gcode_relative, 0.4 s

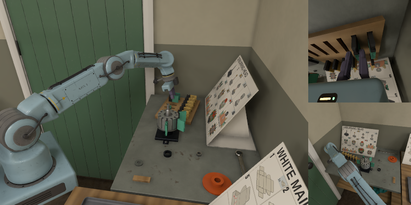R 796 87 56, 15 -23 -96, 84 54 0, 18. Camera 63 -749 606, 52 71 -47, 81 -59 -1

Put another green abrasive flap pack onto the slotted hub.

G91 G1 X-0.3 Y-0.5 Z-1.3 A0.0 B0.0 C0.0 S0.0
